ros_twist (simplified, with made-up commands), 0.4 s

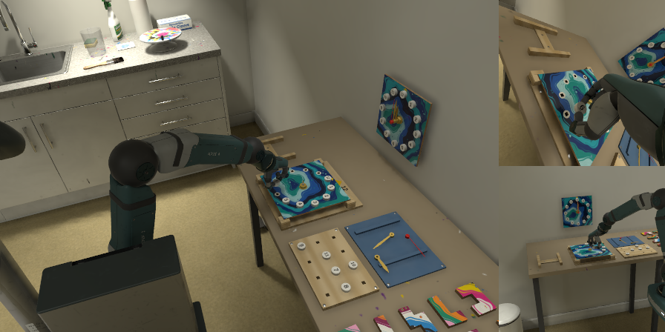R 312 -478 69, 0 0 -100, 47 -88 0, 10, tips 17 28 106, 18 63 108, 6 44 68. Base. Camera -574 -181 872, 77 -18 -61, -29 -95 -9

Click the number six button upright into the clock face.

twist: {linear: {x: 0.006, y: -0.003, z: -0.100}, angular: {x: 0.00, y: 0.00, z: 0.00}}
gripper: {position: 0.008}
thumb: {thumb_x: 0.000, thumb_y: 0.000, thumb_z: 0.000}
index: {index_x: 0.000, index_y: 0.000, index_z: 0.000}
middle: {middle_x: 0.000, middle_y: 0.000, middle_z: 0.000}
cmd_vel: {linear: {x: 0.000, y: 0.000}, angular: {z: 0.000}}
